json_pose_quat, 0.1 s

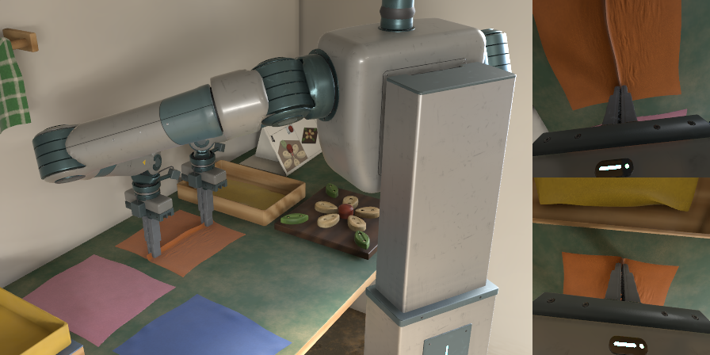R 557 246 14, 0 0 -100, -89 -45 0, 3. L 464 424 14, 0 0 -100, -89 -46 0, 2. Base. Camera -957 734 890, 83 -37 -43, -42 -91 -2
{"right": {"position": [0.557, 0.246, 0.014], "rotation": [0.001, -0.852, 0.523, -0.001], "gripper": 0.003}, "left": {"position": [0.464, 0.424, 0.014], "rotation": [0.001, 0.853, -0.521, 0.000], "gripper": 0.002}, "base": [0.000, 0.000, 0.000]}

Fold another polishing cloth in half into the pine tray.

{"right": {"position": [0.556, 0.245, 0.011], "rotation": [0.000, -0.853, 0.522, 0.001], "gripper": 0.005}, "left": {"position": [0.463, 0.425, 0.011], "rotation": [0.002, 0.853, -0.521, -0.002], "gripper": 0.000}}
